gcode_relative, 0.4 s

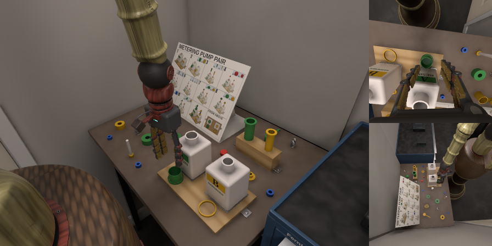R 375 264 105, 0 0 -100, -32 95 0, 61. Base. Camera 193 -232 610, 36 72 -59, 87 -49 -8

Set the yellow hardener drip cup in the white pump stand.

G91 G1 X-7.5 Y81.6 Z23.1 A0.3 B-0.1 C-2.2 S61.4
